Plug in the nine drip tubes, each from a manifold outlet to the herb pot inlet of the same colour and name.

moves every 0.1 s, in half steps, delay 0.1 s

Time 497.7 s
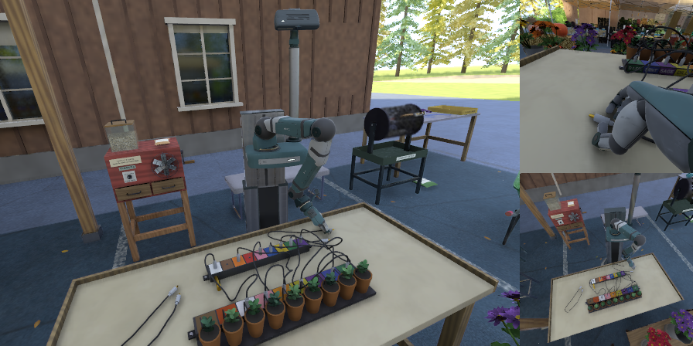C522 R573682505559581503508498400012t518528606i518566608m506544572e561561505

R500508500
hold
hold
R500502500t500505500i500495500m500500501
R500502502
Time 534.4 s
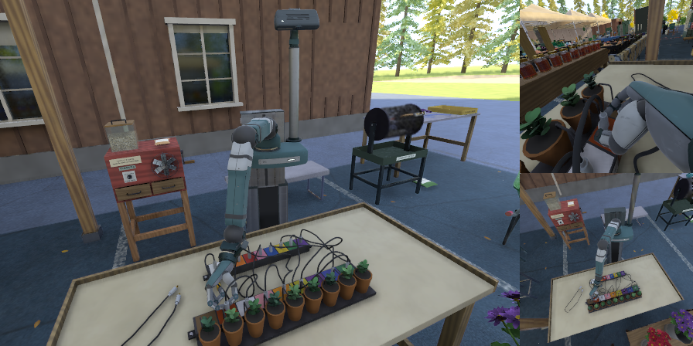C522 R467667390538565434413500450003t518533607i518557609m506545561e483561486

R495508503
R498504502
R500506500
R500510500
R502510500
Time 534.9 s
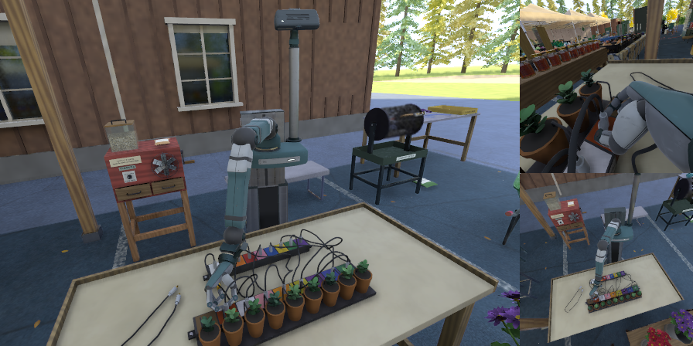C522 R466669390538564434413500451003t518533607i518557609m506545562e482562486

R502510502500500500500t500510494i503486490
R502510502t500513493i504484489
Rt500515491i504482487
Rt500517490i504481486
Rt501519488i505479484
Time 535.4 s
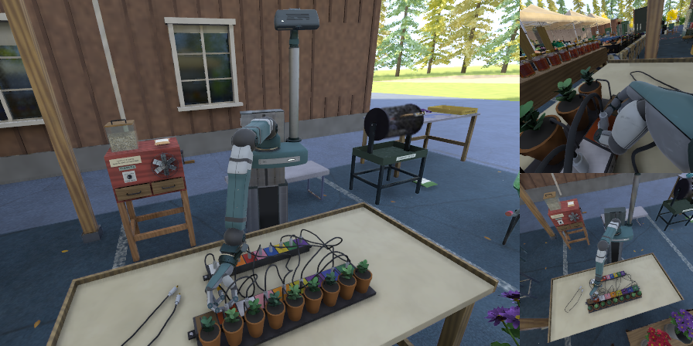C522 R467670390538564433413500451003t519533607i518556609m506545562e482564486

Rt501521487i505477482
R502508500
R504514501
R504520503
R504526503
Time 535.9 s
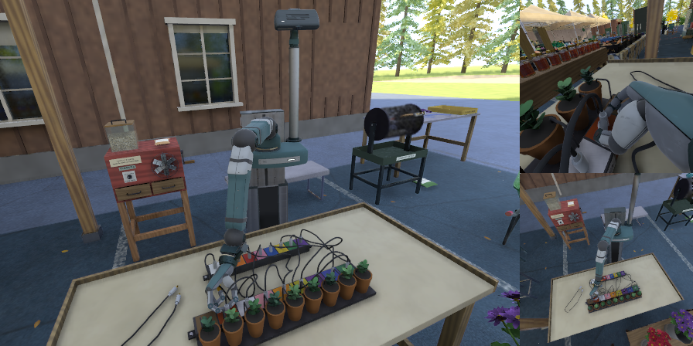C522 R467671390538564433413500450003t519533607i519556609m506545562e482564486

R506528503
R505528505t502522485i505478484
R505532505
hold
R504516503
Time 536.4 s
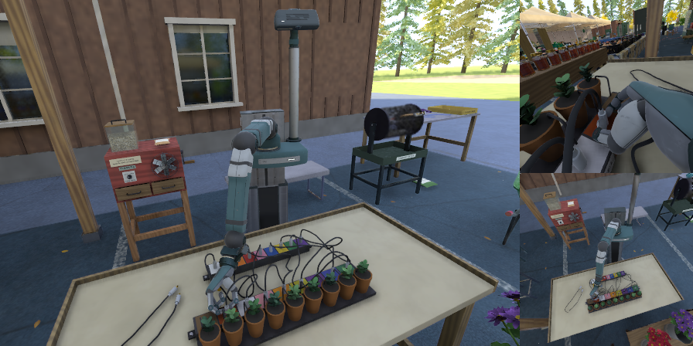C522 R467673391538563433413499450003t522533607i519557609m506545562e482567486

R504504501
R504502501
hold
R504504501500500500500
hold
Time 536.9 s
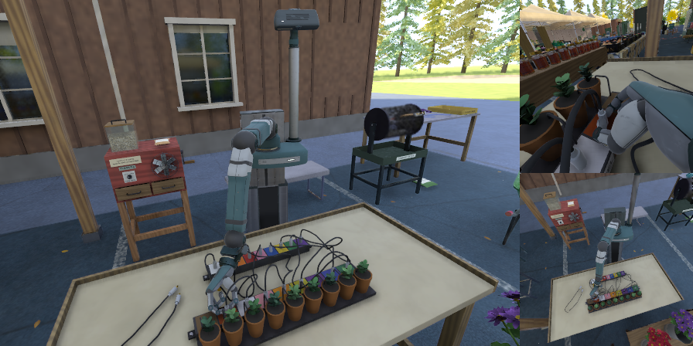C522 R467673391538564433413500450003t521533607i518557609m506545562e482566486

hold
R504502501t499517490i504482488
R504500503t499506497i501493497
R498492512t500499500i500501500
R491480523502502500500t501496501i500503500
R481454537500504500500t501493501i499505499
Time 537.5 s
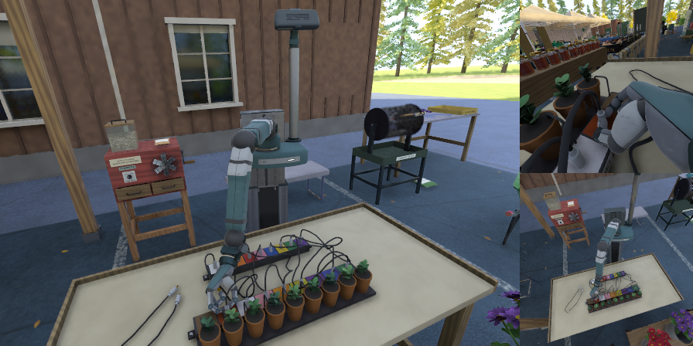C522 R466672392538564433413500451003t521534607i518557610m506545562e482565486

R473428546500506500500t498485500i498518498m500499505
R468406541502508498500t495483506i497526507m500498507
R462396527506506499500t496481513i498523513m500499508
R450402515512506500500t495486512i499513511m500500507
R434418505516506501500i500506506m500500505
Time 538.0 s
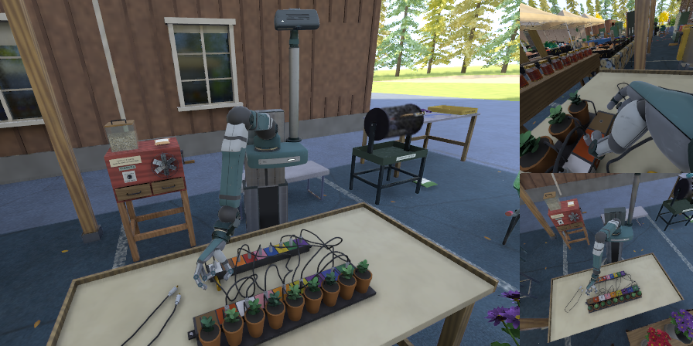C522 R458651401534566433410501456038t518512617i515585619m506543570e479544491

R413446499520508500500t498496503
R397472496525508499500
R389496495527508497500m500500501
R391516497527508497500
R407548498521506496500
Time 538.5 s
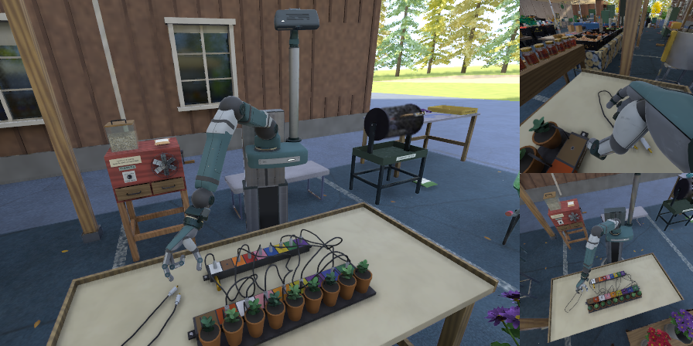C522 R434642401530578445407510463045t515506622i515588622m506543574e471535497

R427574500517504497500
R445594501513504498500t499500500
R457594502508502500500
R471576503504502499500t500499500
R481550502
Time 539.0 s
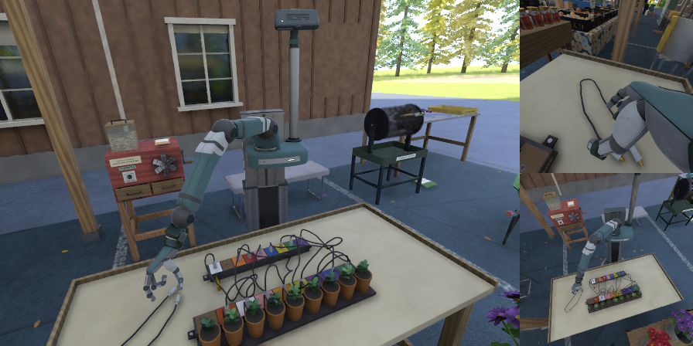C522 R418663401531584455407517468045t514506622i515588622m506543574e462556495

R489524502
R496508501500500500500
hold
hold
R500512500
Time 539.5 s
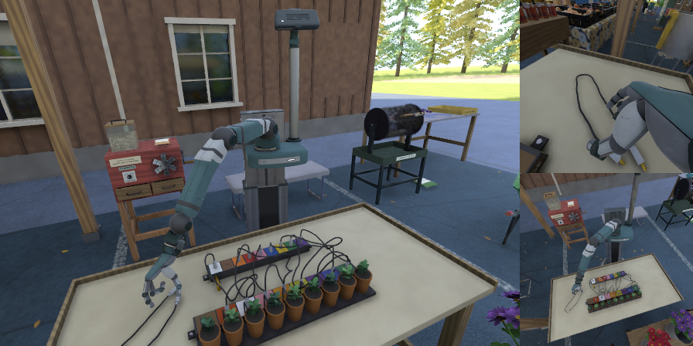C522 R416667401530584456407517469046t515505622i515588622m506543574e461563495

R500524500
R502538502
R498544500
R491542502500502500500
R479532504
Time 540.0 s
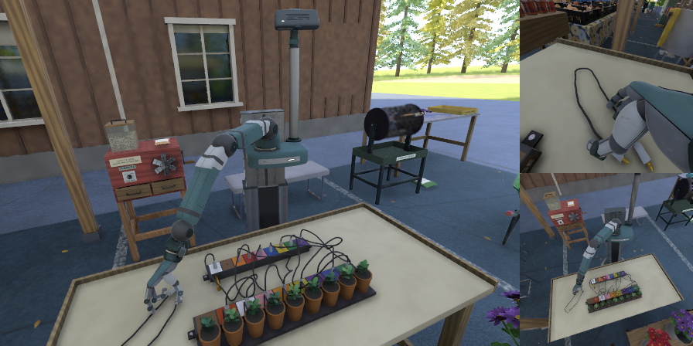C522 R416676401530584456407517469046t515505622i515588622m506543574e461570495

R460516508500506500500
R444506514500508500500
R435504518500510500500
R433502520500510500500
R432502525500510500500i499504500
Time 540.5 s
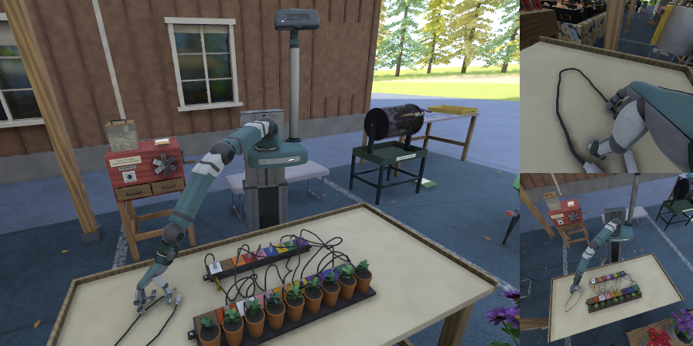C522 R404678404528584454405517474045t515505622i516586622m506543574e457579497

R435502532500510500500
R437502539500512500500i498504500
R441502541500512500500t499501500i498504500
R444502546500512500500
R449504551500510498500
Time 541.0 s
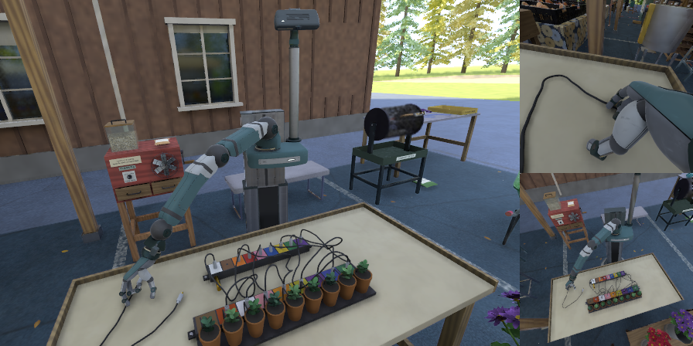C522 R388678412523584451403517483046t515505622i515588622m506543574e451583502

R454504556500510498500t501500500
R458504561500510498500i499503500
R462504560500510498500
R467504557500510498500
R475504546500508498500
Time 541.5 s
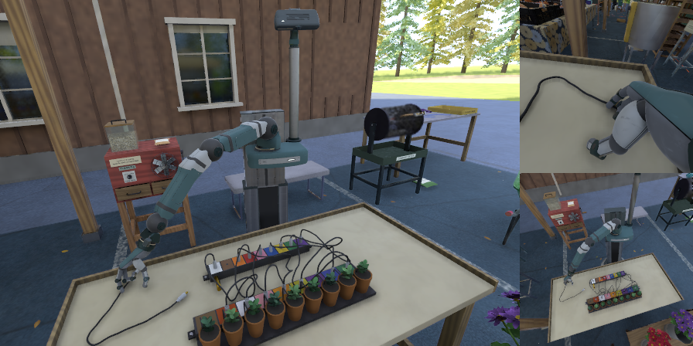C522 R377678426518584449402517492045t515506622i515589623m506543574e445577507

R484504531
R491504517502502498500
hold
hold
Ri498502499
R502500502
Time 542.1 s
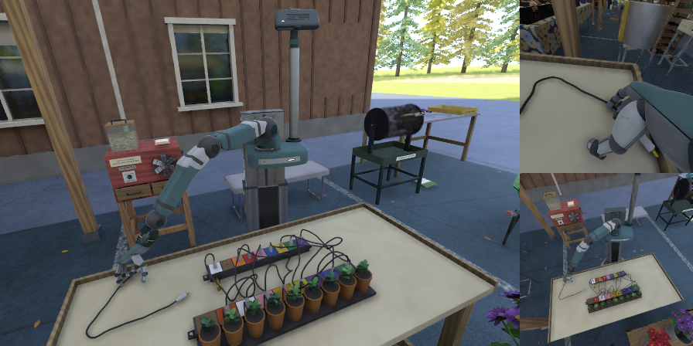C522 R373678432517584449401517495045t515506622i515589623m506543574e442574509

R501484504502498498500
R502468511508494502500
R500466522517480505500i501499501
R499480538529468508500
R499492549537458509500
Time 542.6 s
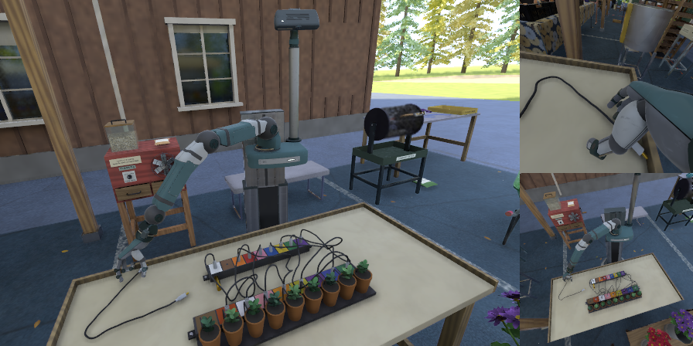C522 R373674434518588455402515490046t515506622i514590622m506543574e442568510

R498496551537456509500i501499500
R499498545531460506500
R500500533524470505500
R499502518512484502500
R499500506504494501500
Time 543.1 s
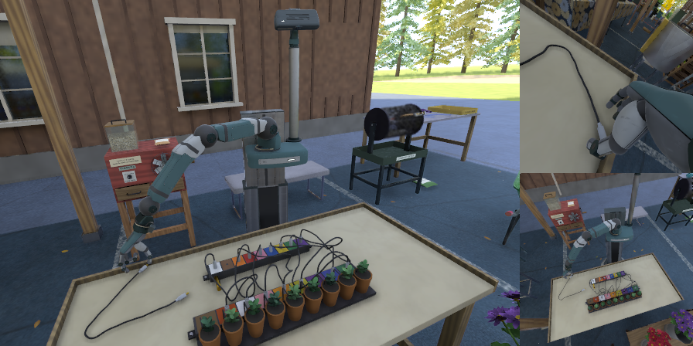C522 R373673447521597489409516461045t515506622i515589623m506543574e439563513

hold
hold
R513510515
R527520528
R534524523
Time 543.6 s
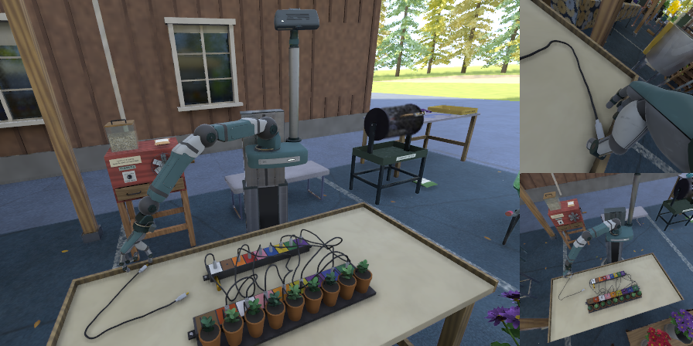C522 R374674449521597491410516459045t515506622i515589622m506543574e439562513

R533524508500498500500
R540518495500494500500
R550508485500492500500
R556502476500492498500
R555502468500490498500i500499500
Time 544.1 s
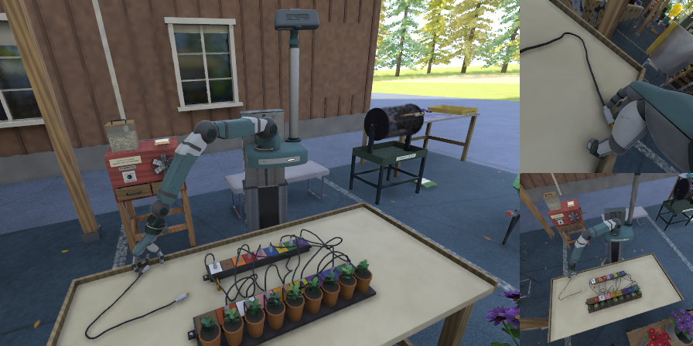C522 R384678451521597491411515456046t515506622i515589622m506543574e441558511

R550502461500490498500
R547502456500488498500
R542502449500488500500i500499500
R534502450500490500500
R526502458500494498500
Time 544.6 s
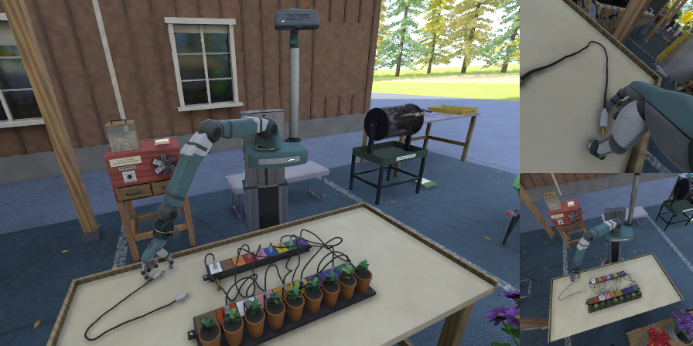C522 R396678441522597494416516448045t515506622i515588622m506543574e447558506

R518500473500496498500
R509500485
R503502493500498500500
Ri501501501
hold
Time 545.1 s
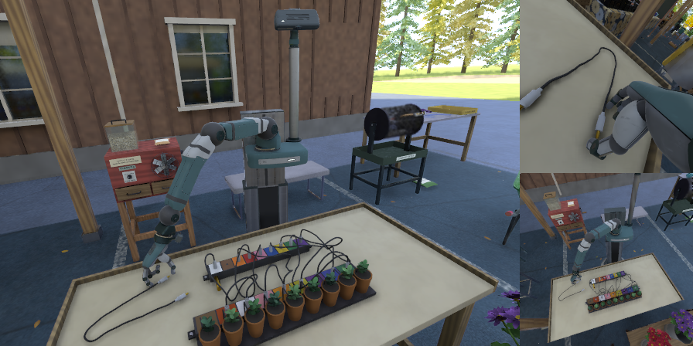C522 R400678435522597495418516445045t515506622i515587622m506543574e449560503

Rt498500500
R512502492500498500500i500502500
R524502480500496500500
R537502468500492498500
R546500462502490498500i501501500
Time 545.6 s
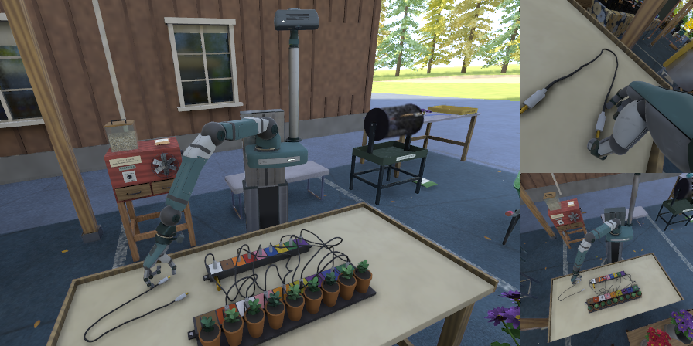C522 R401678434522597494419515444045t514506622i515588623m506543574e450559503

R538486471
R521466484500496500500
R507464493i500499500
hold
hold
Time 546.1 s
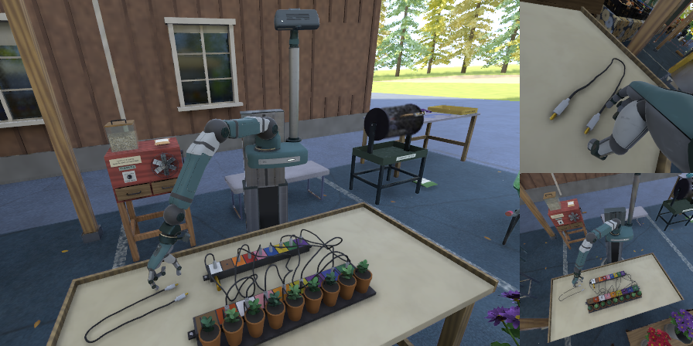C522 R408673428523597496422516440046t513506622i516589623m506543574e454556500

hold
R500492500501492506500t501500499i499498498
R500484500500482512500t502506493i501488485
R503476496500468522500t503511485
R503472494500458531500t502511491i501494496
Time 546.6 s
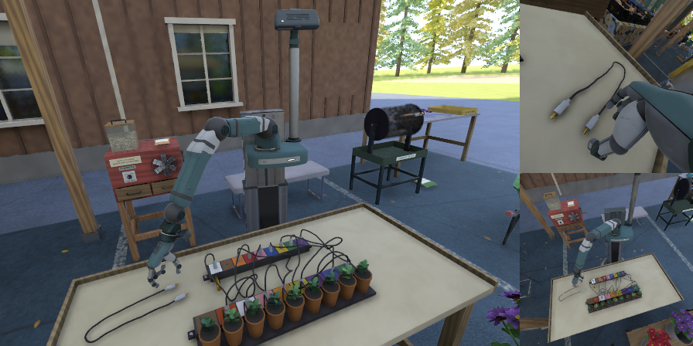C522 R408671428519598498425513435041t514507620i515584619m506543574e454554500

R503476494503450539500t500512495i500494501m500500498
R503484494504448544500t500502496i500499498m500501500
R503494494503448545500i500501495m500500501
R503500496505450546500i500503496m500500501
R505504497505452548500i500501499
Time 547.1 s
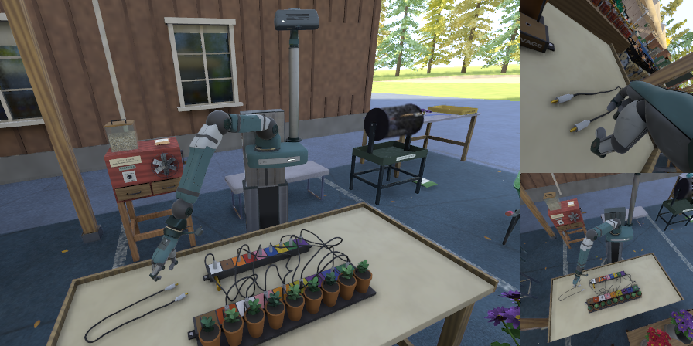C522 R408667427484599501458494409025t516519608i516575609m506544574e457548500

R505504497507454548500
R504508499507456550500
R504514499508458553500
R502526498508462553500
R502536498507466550500
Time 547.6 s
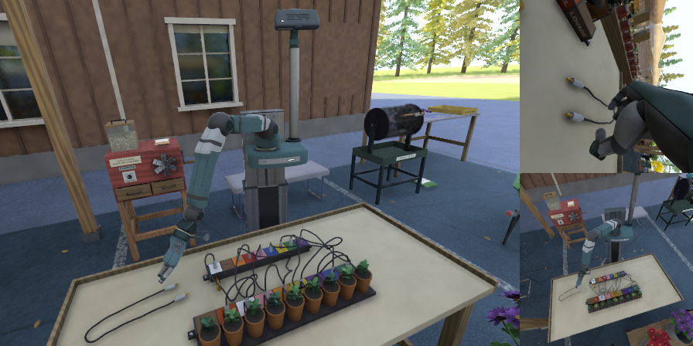C522 R407668426444582491502491400027t516518607i516576608m506544574e459550498

R502536498505474540500
R500530498505484527500
R500516500502492513500
hold
R500498500500500500500
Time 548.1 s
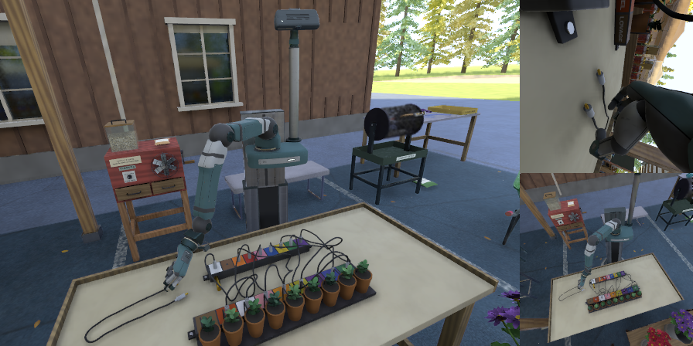C522 R407675425424563482523500403027t516518607i516576608m506544574e459560496

hold
R500500500t501506500i501494500
R502508500t501512500i501488500
R502514502i501488500
R502518502i502488500
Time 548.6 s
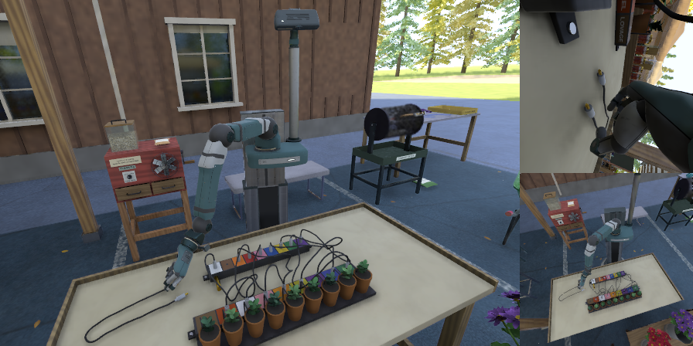C522 R407675425424563481524500403020t517523607i517571608m506544574e459560496

R502520502i501495500
R502522500t500504500i500494500
R500524500t500506500i500497500
R500518500t500498499i500497499
R500510500t500499499i501495498m500500498
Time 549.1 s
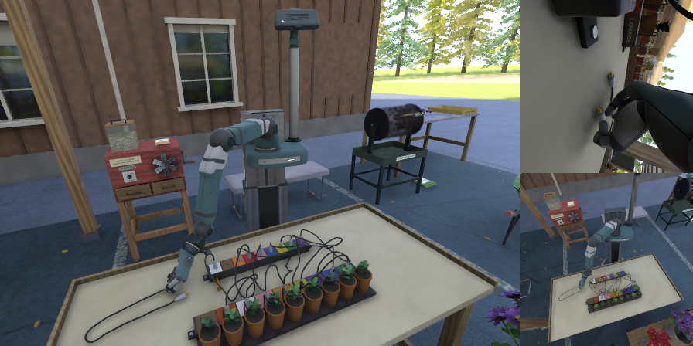C522 R407680425424563481523500403004t517533607i518559608m506544574e459566496

Rt501501498i501492497m500500497
R500504500t501504498m500500497
Ri501495498m500500497
R500504500500500498500t501502499m500500497
R499504504502506488500i501494497m500500497
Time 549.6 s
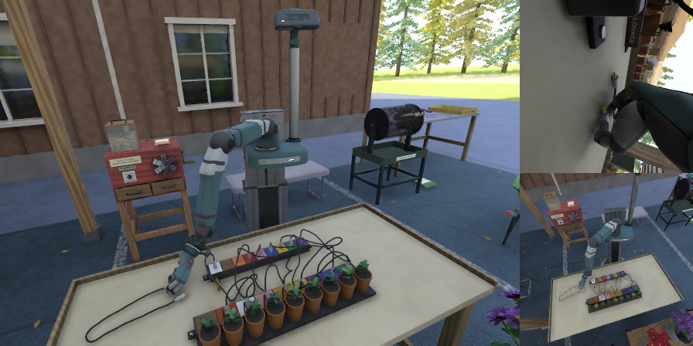C522 R407682425424563481523499403003t517532606i518557608m506544571e459567496

R498504508503514476500t501503498m500500497
R497504514504524460500i502493496m500500497
R498504520504534450500i501493496m500500497
R500504522502542445500m500500497
R500504522500546447500
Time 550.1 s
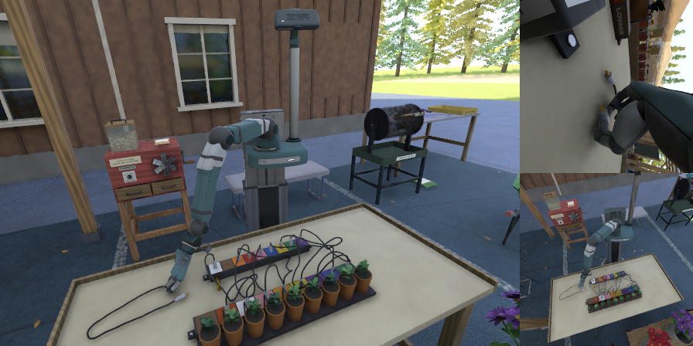C522 R407682428441580493507497400003t518533606i519558608m506544566e457562497

R498504522495550450500
R498504520491552453500m500501498
R498504520486554457500
R499504518483554460500
R499504518481554464500
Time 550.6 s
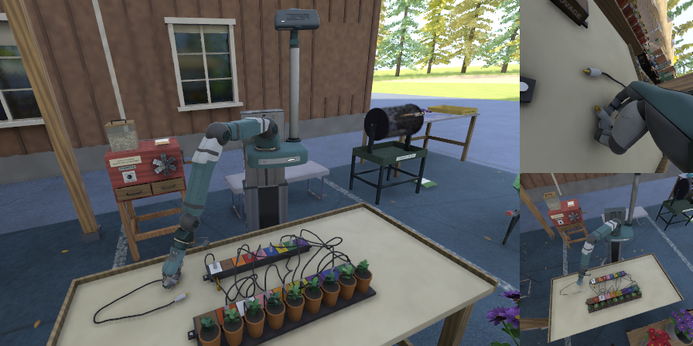C522 R409683433481598505463497407002t518534606i518557608m506544563e455559499

R500504518476556467500
R500504520472556468500
R500502520469556470500
R500502518467554473500
R500504518462552476500
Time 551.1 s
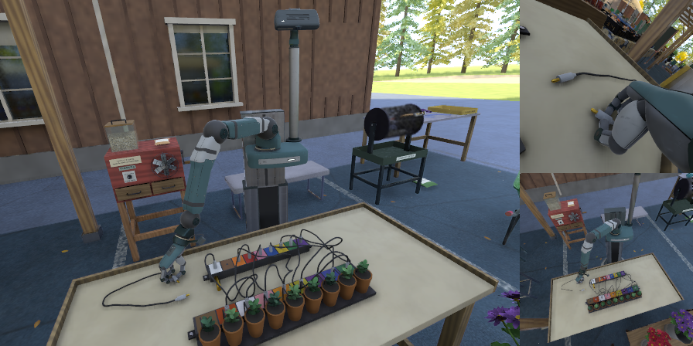C522 R410684437509598484423497437002t518534605i518557608m506545562e452557501

R500504520457548479500
R502504521455546481500
R502504519460536484500
R501504515469526490500
R500504508483514495500t498501499i501493497
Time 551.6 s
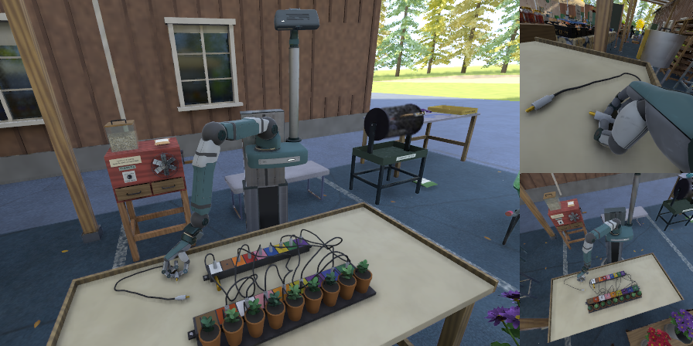C522 R411684440513583446404498474002t519534606i518557608m506545562e450560502

hold
hold
hold
Rt499508496i502488494m500500502
Rt501515492i504482489
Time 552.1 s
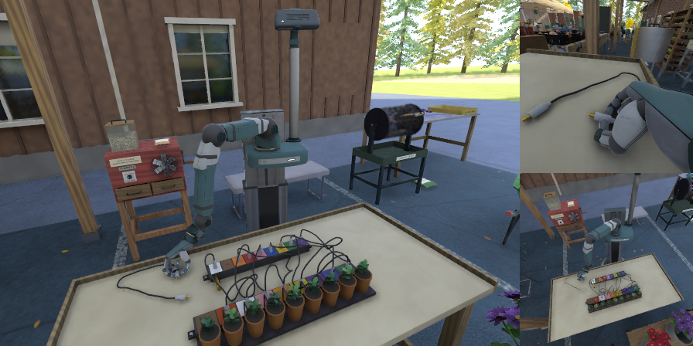C522 R411683441511579439402498480003t518533606i519557608m506545562e450561503

Rt501519489i504479485m500500501
Rt502520488i502477484
R500500500t502521487m500500499
R500492500
R498476498498500500500i505478483
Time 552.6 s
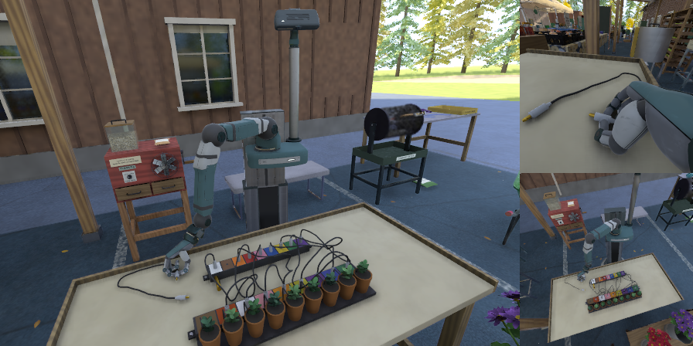C522 R411683441511579439402498480002t518533607i519556609m506545564e450561503

R497456495494502501500t502520488i505479484
R489436492488506500500t501516490i504482487m500501498
R482416488480512496500t500512493i503486490
R473400481471516494500t500509494i502488492
R468390475461520492500
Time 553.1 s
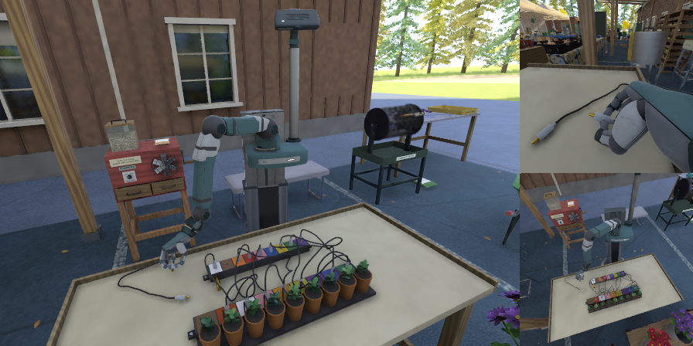C522 R409670439509573433401498485002t518533607i519556609m506545562e451551504

R461382468453522491500m500500501
R454378465447522490500t502511494i499487491
R452376462445520489500t503513493i498486491
R456378465447516490500t504515491i500483489
R460374466453512491500t504517490i503481487
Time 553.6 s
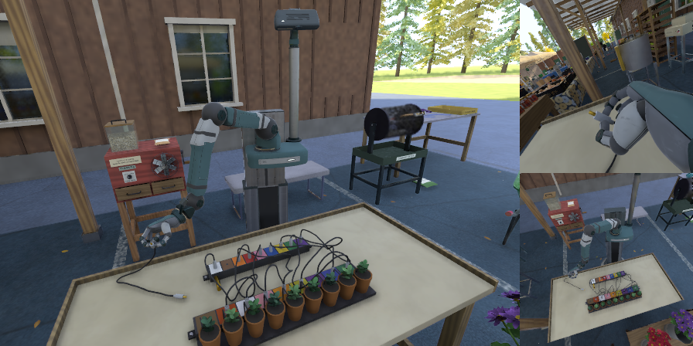C522 R398638430499539408400504503002t516534607i520555609m506546562e452540507

R463370468461508492500t504519488i504479484
R469366472473504495500t503521487i505478483
R476362475482502497500t503521487
R482358476490500498500t503519488i505479484
R488358479496500499500t503515491i504483488m500500499
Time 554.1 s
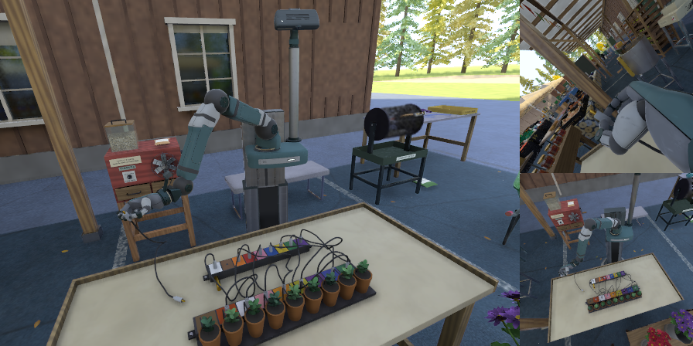C522 R389603422494510401401512507002t517534607i519555609m506546562e456527512

R489360482t502511494i503486491
R489362484t501509495i502488492
R491370484i503488492
R494380487m500500501
R496390491
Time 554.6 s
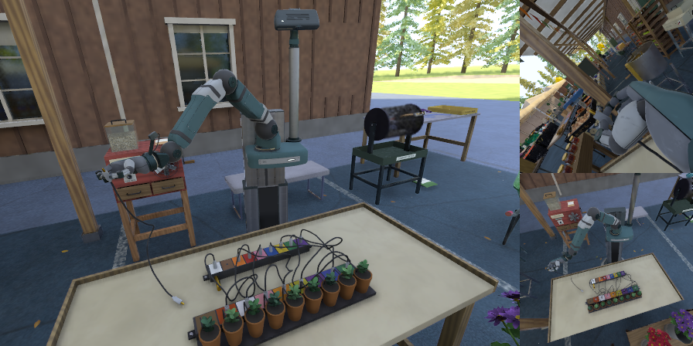C522 R386567417494508400401513507002t518534607i520555609m506546561e464510521

R497402495
R498412498500500500500
R498418498
R500424500
R500426500
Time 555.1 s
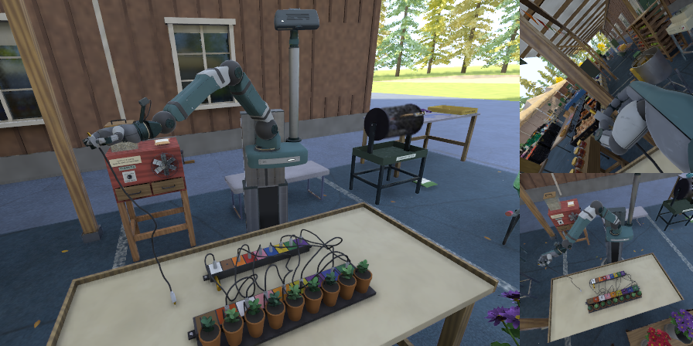C522 R385542415494508400401513507002t518534607i518556609m506546562e470502528

R500436500
R500446500
R500460500
R500472500
R500484500
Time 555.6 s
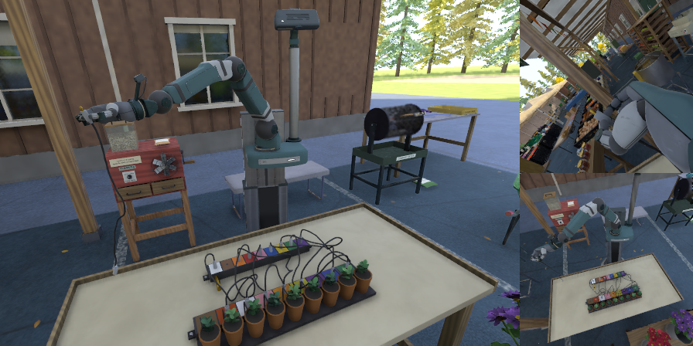C522 R385526415494508400401513507002t518534607i518556609m506546562e473499531

R500492500
hold
hold
hold
R498502502
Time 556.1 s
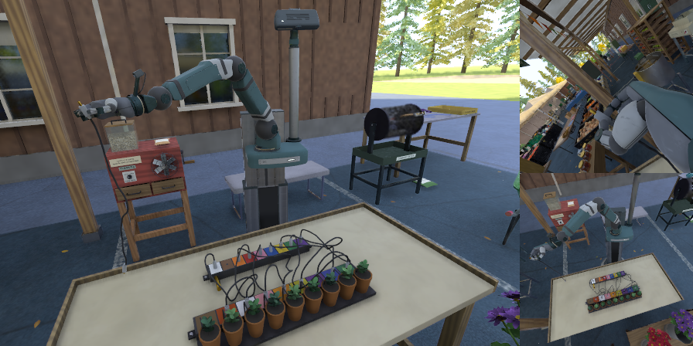C522 R385524415494508400401513507002t518534607i518556609m506546562e473499531

R491502502
R485502505500502500500
R478502508500504500500
R474504509
R474506509500504500500
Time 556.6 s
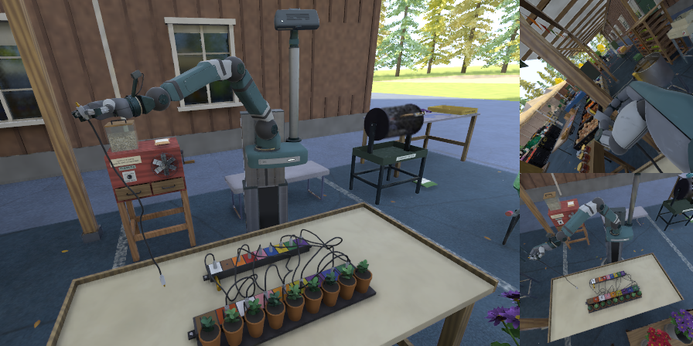C522 R382524416493508401401513508002t518534607i518556609m506546562e472499531

R474508507500504500500
R474508509500504500500
R474506509500504500500
R474506509500504500500
R474506509500504500500
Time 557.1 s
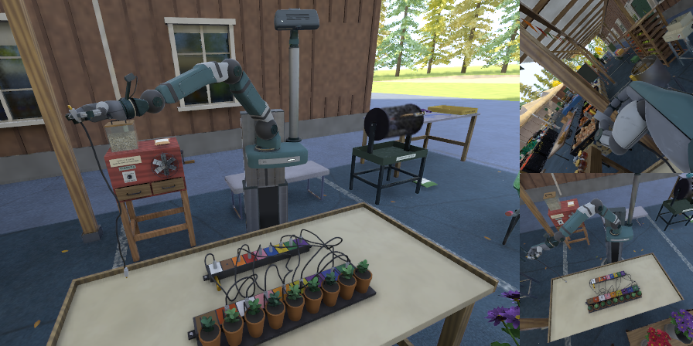C522 R376526418490508401401513511002t518534607i518556609m506546562e469501530

R472506509500504500500
R474506509500504500500
R480520510
R491538513504502503500
R516558513510498510500
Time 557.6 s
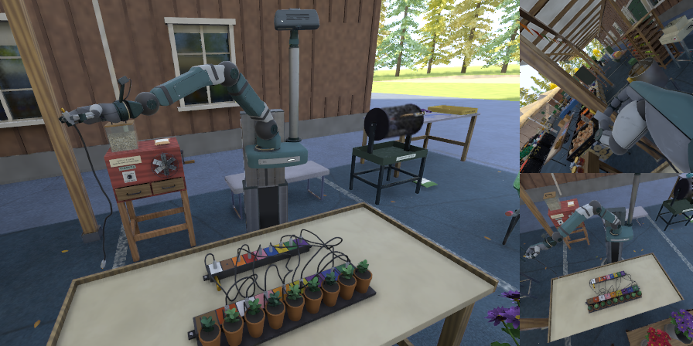C522 R369529420487508401402513514002t518534607i518556609m506546562e465504529

R544570515519494518500
R577580515530488526500
R599586517540484536500
R608592519548480546500t502511495i504485490
R609594517553478551500t502513493i504483488
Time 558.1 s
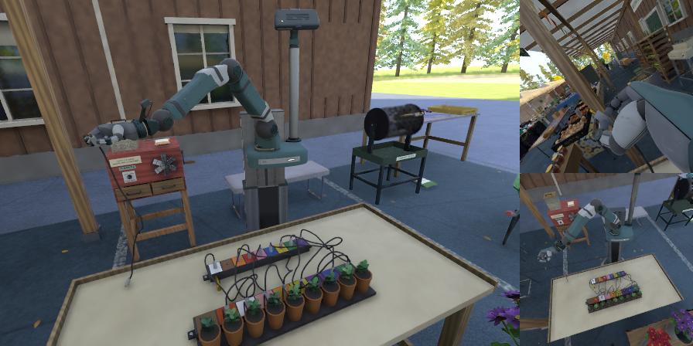C522 R382548425490526404401491508002t518534607i518556609m506546562e470500531

R607592517556474556500t502515492i504482487
R605592514558472560500t502518490i505480485
R601588516557470562500t502520488i505479483
R596588519557470562500i505478482
R590582521555470564500t503521488
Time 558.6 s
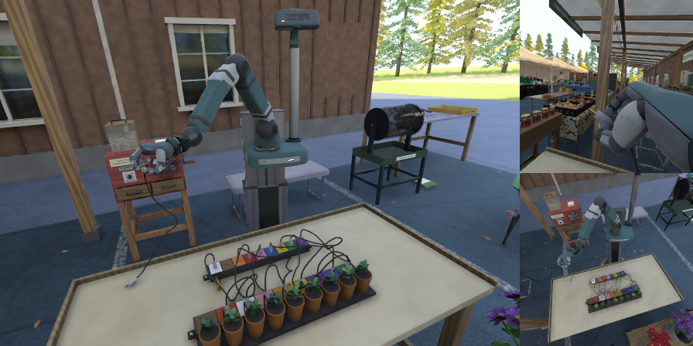C522 R409573431486564424419448471002t518534607i519555609m506546562e476497532

R585576525553468565500
R580572528551468565500
R577570531551466565500
R575570533548466566500
R573570533546464566500
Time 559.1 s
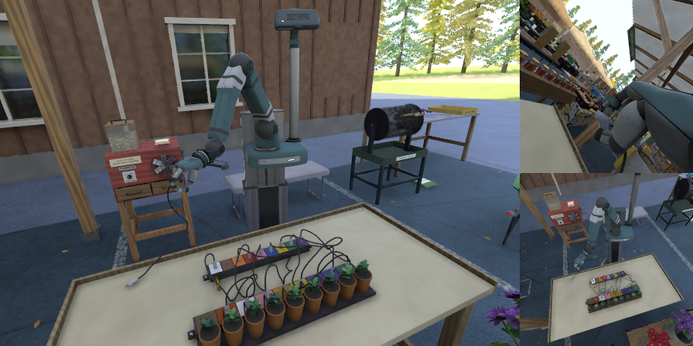C522 R428594440460578451469439427002t518534607i519555609m506546562e481497530

R571568532544464568500
R570566530542462567500
R568568529538462565500t502519489i505479483
R560572528533464559500t502515492i504482487m500500499
R546578523525472550500t501511495i503486490
